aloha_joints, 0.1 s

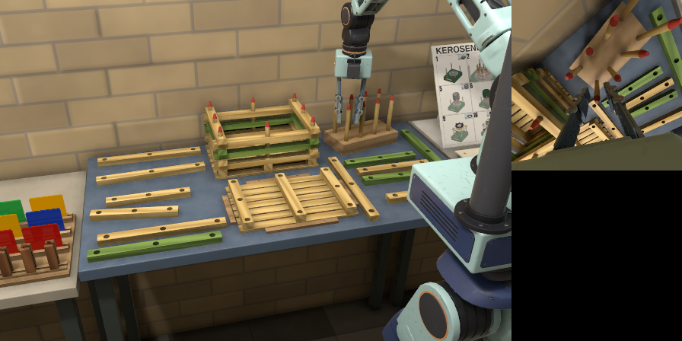R joints -12 49 -5 84 6 47 24, 598 79 114, 1 0 -100, -34 -94 0, 34. Torso joints 399. Base. Camera -641 627 726, 84 -19 -51, -22 -97 -1
[-0.201, 0.848, -0.096, 1.471, 0.098, 0.822, 0.419, 0.25, 0.399, 0.000, 0.000, 0.000]

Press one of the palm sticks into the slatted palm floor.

[-0.201, 0.847, -0.095, 1.472, 0.098, 0.822, 0.419, 0.00, 0.399, 0.000, 0.000, 0.000]
